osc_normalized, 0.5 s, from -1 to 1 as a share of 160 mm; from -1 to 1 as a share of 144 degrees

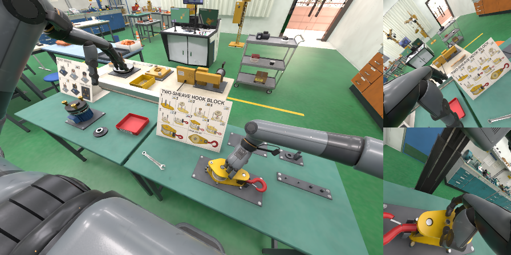R 431 -45 870, 0 1 -100, -88 48 1, 12, tips 17 26 107, 26 66 109, 6 44 75, -13 40 67. L 405 451 1246, 0 0 -100, -100 0 0, 96, tips 17 13 122, 29 -106 123, 6 -107 125, -18 -107 121. Base. Camera 123 32 1436, 62 27 -73, 40 -92 0

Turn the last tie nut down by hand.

[-0.021, -0.014, -0.001, 0.004, -0.001, 0.428, 0.75, 0.000, 0.000, 0.000, 0.000, 0.000, 0.000, 0.000, 0.000, 0.000, 0.000, 0.000, 0.000, 0.000, 0.000, 0.000, 0.000, 0.000, 0.000, -1.00, 0.000, 0.000, 0.000, 0.000, 0.000, 0.000, 0.000, 0.000, 0.000, 0.000, 0.000, 0.000, 0.000, 0.000, 0.000]
